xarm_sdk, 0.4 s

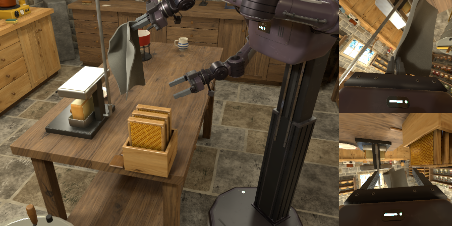R 385 -256 1061, 87 -33 -36, 34 94 -2, 95. L 532 -303 1347, 73 -49 -48, 25 84 -48, 5. Camera 1003 752 1681, -43 -73 -53, -86 51 0
right.set_servo_cartesian([385.1, -255.8, 1061.3, -176.2, 69.1, 163.5])
right.set_gripper_position(737)
left.set_servo_cartesian([531.5, -303.4, 1347.0, -135.1, 47.4, -160.2])
left.set_gripper_position(37)

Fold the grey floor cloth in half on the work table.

right.set_servo_cartesian([385.1, -255.7, 1061.4, -176.2, 69.1, 163.5])
left.set_servo_cartesian([531.5, -303.4, 1347.2, -134.9, 47.4, -160.0])
left.set_gripper_position(20)
